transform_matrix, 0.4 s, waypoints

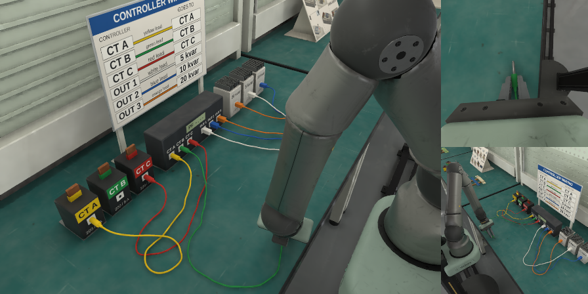R 295 69 17, 10 -53 -84, -98 -18 0, 12. Base. Camera 139 584 684, 44 -65 -62, -83 -56 0
matrix: 0.150 -0.984 0.096 0.295 -0.831 -0.177 -0.527 0.069 0.536 -0.001 -0.844 0.017; gripper: 0.012
base: 0.000 0.000 0.000

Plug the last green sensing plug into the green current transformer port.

matrix: 0.231 -0.962 0.147 0.314 -0.813 -0.273 -0.515 0.082 0.535 0.000 -0.845 0.053; gripper: 0.000
